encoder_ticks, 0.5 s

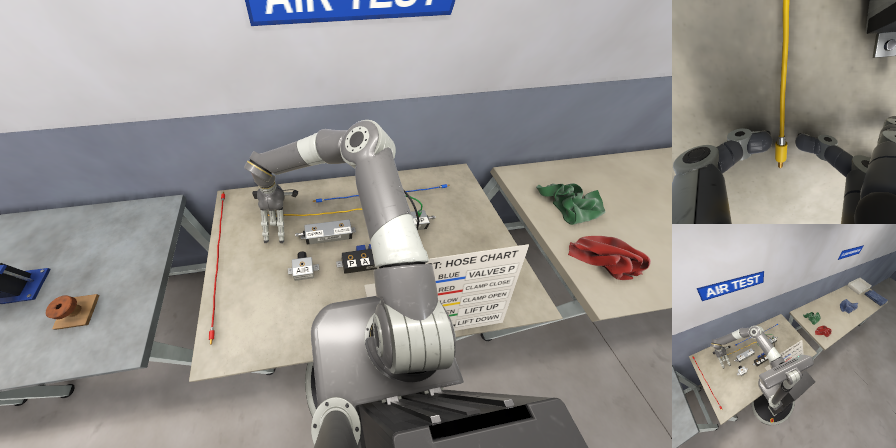R joints 5 72 53 81 -82 69 -128, 627 290 7, 0 0 -100, -99 15 0, 27, tips 0 -26 158, 30 125 157, 0 24 160, -30 122 159. Torso joints 843. Base. Camera 9 146 848, 54 -9 -84, -16 -99 0
2103,2872,2651,2970,1116,2836,595,27,0,-26,158,30,125,157,0,24,160,-30,122,159,843,0,0,2048

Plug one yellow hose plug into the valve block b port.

2102,2881,2650,2967,1108,2830,601,26,0,-24,158,30,125,157,0,22,160,-30,125,156,843,0,0,2048
